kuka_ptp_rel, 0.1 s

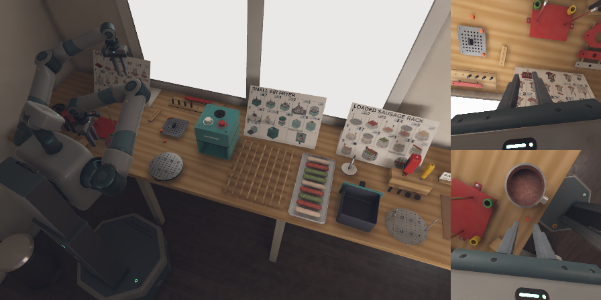R joints 106 -16 -98 110 -80 74 4, 315 197 137, 0 -1 -100, -87 -49 0, 36. L joints 108 34 -90 75 102 -103 -112, 693 258 318, 0 0 -100, -43 90 0, 31. Torso joints 667. Base. Camera -285 -1028 1446, 53 34 -78, 50 -87 -4

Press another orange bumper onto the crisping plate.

R: PTP_REL {A1 -1.66, A2 -0.68, A3 -2.20, A4 -0.26, A5 -2.10, A6 -1.17, A7 0.67}
